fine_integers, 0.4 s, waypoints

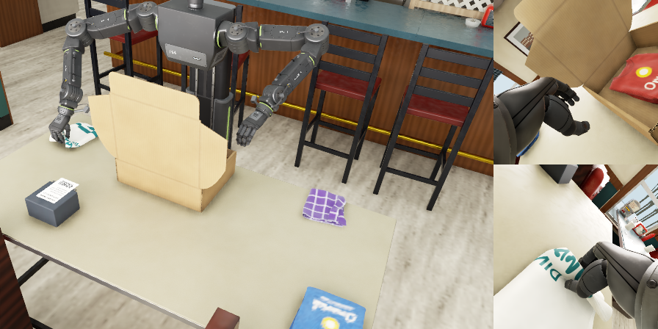R 522 -338 13, -2 0 -100, 100 0 -2, 1, tips 13 23 104, 17 36 103, 5 36 104, -10 39 102, -23 40 92. L 391 405 202, 25 -7 -97, -93 25 -26, 40, tips 13 -13 104, 17 -66 106, 4 -66 105, -11 -66 102, -23 -68 92. Base. Camera 1626 882 1031, -77 -28 -58, -41 91 9
52243,-33813,1349,-22144,-22077,197,65,1273,2291,10351,1712,3645,10344,464,3588,10425,-1020,3856,10219,-2326,4012,9204,39084,40452,20192,-18014,23543,-3082,4026,1292,-1292,10420,1746,-6604,10554,354,-6552,10524,-1063,-6599,10231,-2294,-6767,9170,0,0,0

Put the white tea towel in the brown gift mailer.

51477,-33828,4214,-22100,-22070,259,0,1560,4610,9535,1541,2516,9691,393,3031,10133,-1013,3898,10205,-2312,4094,9198,39121,40421,20197,-18016,23545,-3073,4135,1283,-1315,10417,1758,-6691,10462,306,-6561,10465,-1057,-6602,10220,-2313,-6798,9182,4,-1,2
